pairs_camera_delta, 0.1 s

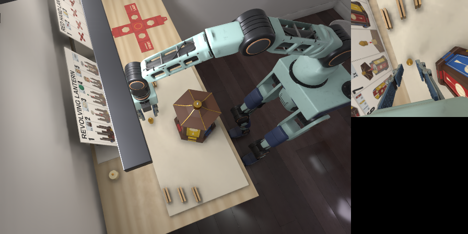R -114 -12 897, 2 40 92, 94 -32 12, 43. Base. Camera 893, -3 -42 -91

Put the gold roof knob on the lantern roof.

position x=+0 y=+2 z=+5 rotation rx=-0.1 ry=-0.2 rz=+0.2 | base forward=+0 left=+0 turn_left=+0.0
